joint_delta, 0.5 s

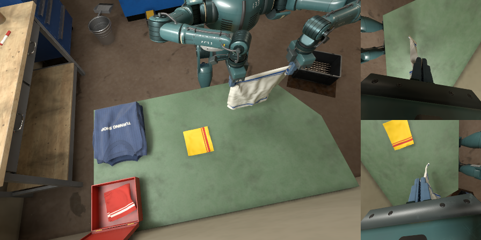R joints 122 32 -102 98 113 -89 -27, 454 -118 1156, 9 1 -100, -100 0 -9, 2. L joints 111 37 -87 101 105 -101 -24, 442 140 1153, 8 1 -100, 100 1 8, 2. Torso joints 424. Base. Camera 876 -348 1843, -39 -2 -92, 14 99 -8

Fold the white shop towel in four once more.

R528540506611554498569498 L509537518612564491584498 T501 B500500500
